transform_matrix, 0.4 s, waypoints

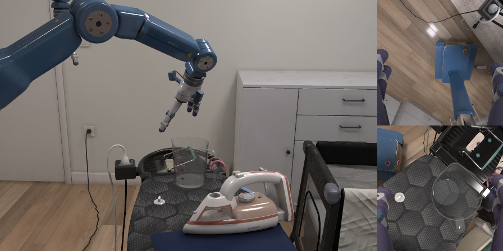R 649 -287 1105, 5 47 -88, 97 17 15, 126, tips 0 -75 146, 12 74 147, -12 74 147. L 547 225 1241, 0 0 -100, 0 -100 0, 126, tips 0 75 145, 12 -74 147, -12 -74 147. Camera -176 -1224 1472, 65 70 -30, 73 -68 1
right matrix: -0.220 0.974 0.051 0.649 0.866 0.171 0.471 -0.287 0.450 0.148 -0.881 1.105; gripper: 0.126; thumb: 0.000 -0.075 0.146; index: 0.012 0.074 0.147; middle: -0.012 0.074 0.147
left matrix: 1.000 0.000 -0.002 0.547 0.000 -1.000 0.000 0.225 -0.002 0.000 -1.000 1.241; gripper: 0.126; thumb: 0.000 0.075 0.145; index: 0.012 -0.074 0.147; middle: -0.012 -0.074 0.147

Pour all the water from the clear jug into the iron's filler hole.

right matrix: 0.211 0.971 0.112 0.684 0.840 -0.239 0.487 -0.313 0.500 -0.009 -0.866 1.048
left matrix: 1.000 0.000 -0.001 0.547 0.000 -1.000 0.000 0.225 -0.001 0.000 -1.000 1.241
